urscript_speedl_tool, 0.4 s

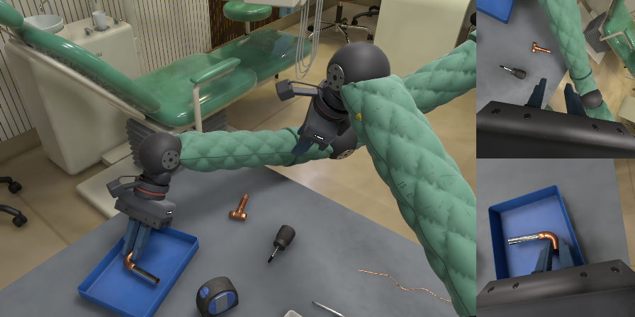R -231 640 526, -32 81 -49, -86 -4 50, 14. L 109 440 620, -28 87 42, 33 -33 89, 36. Camera 663, -1 61 79, 100 2 0

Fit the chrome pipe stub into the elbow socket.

speedl(in_tool([-0.002, -0.001, 0.004, 0.01, 0.00, 0.01]), a=5) # right
rq_move(255) # right
speedl(in_tool([0.000, 0.000, 0.000, 0.00, 0.00, 0.00]), a=5) # left
rq_move(172) # left
